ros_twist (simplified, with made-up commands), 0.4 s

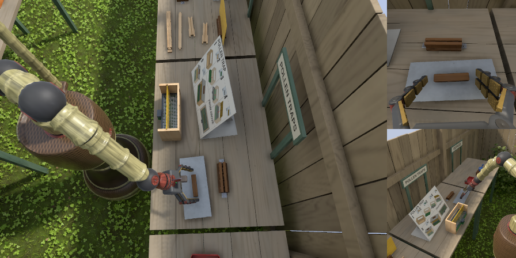R 662 -299 905, 57 6 -82, 11 -99 0, 124. Base. Camera 706 -480 1990, -4 39 -92, 100 0 -4

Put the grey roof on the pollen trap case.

twist: {linear: {x: 0.005, y: -0.002, z: -0.011}, angular: {x: 0.00, y: 0.00, z: 0.00}}
gripper: {position: 0.124}
cmd_vel: {linear: {x: 0.000, y: 0.000}, angular: {z: 0.000}}
